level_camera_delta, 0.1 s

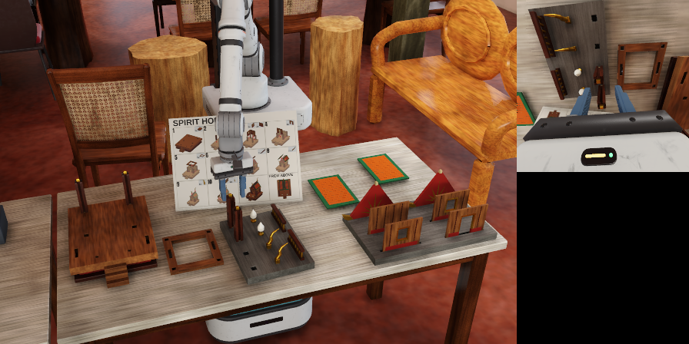R -91 925 1391, -1 100 0, -95 -1 -32, 44. Base. Camera 1105, -1 52 85, 100 2 0

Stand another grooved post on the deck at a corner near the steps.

R510511496500500499500 B500500500
